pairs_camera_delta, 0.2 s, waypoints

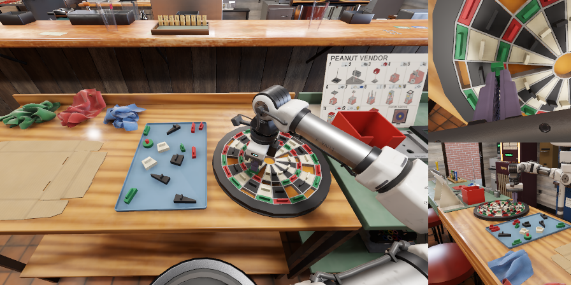R 126 72 570, -1 72 70, 47 -62 63, 4. Base. Camera 526, 0 -72 -69

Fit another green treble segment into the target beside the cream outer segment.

position x=+34 y=+17 z=-7 rotation rx=+0.0 ry=-5.8 rz=-6.3 grip=-4
